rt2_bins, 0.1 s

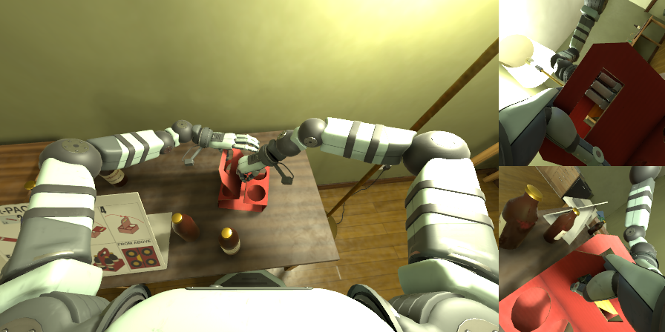R 445 9 158, 1 10 -100, -2 99 10, 0, tips 14 35 104, 19 44 105, 3 43 105, -10 41 101. L 509 23 196, -6 -65 -76, 18 74 -65, 81, tips 12 29 91, 18 -108 92, 3 -108 93, -11 -108 89. Base. Head 0 57. Camera 125 1 735, 54 0 -84, 0 -100 0

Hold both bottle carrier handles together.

0 128 129 129 126 129 128 255 128 128 128 128 128 128 128 128 128 128 128 128 128 128 126 137 128 128 0 128 128 128 128 128 128 128 128 128 128 128 128 128 128 128 128 128
